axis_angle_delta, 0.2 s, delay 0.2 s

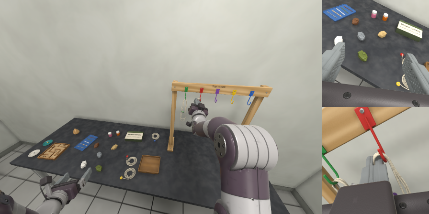R 577 -338 494, 93 -34 15, -28 -91 -29, 2. L 378 338 251, 91 1 -40, 4 -100 7, 94. Base. Head -10 31. Camera 30 -15 808, 84 -15 -52, -17 -98 0

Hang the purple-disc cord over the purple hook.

right position: -0.5 0.4 2.4; rotation: 1.00 -0.02 0.07 17.4; gripper: 0.0
left position: 0.0 0.0 0.0
base: 0.0 0.0 0.0
